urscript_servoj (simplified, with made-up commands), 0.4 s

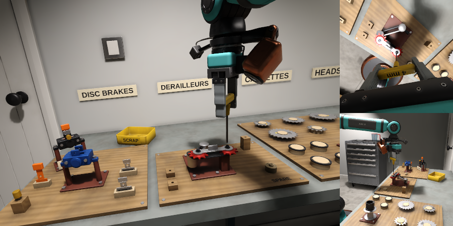R joints 0 -14 109 0 85 145, 515 -3 999, 0 0 -100, 57 -82 0, 75. Camera 175 264 1108, 91 -33 -26, -36 -93 -8
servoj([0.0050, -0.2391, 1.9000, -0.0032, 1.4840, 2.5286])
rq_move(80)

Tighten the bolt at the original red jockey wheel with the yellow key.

servoj([-0.0260, -0.2329, 1.8792, -0.0073, 1.4968, 1.5845])
rq_move(104)
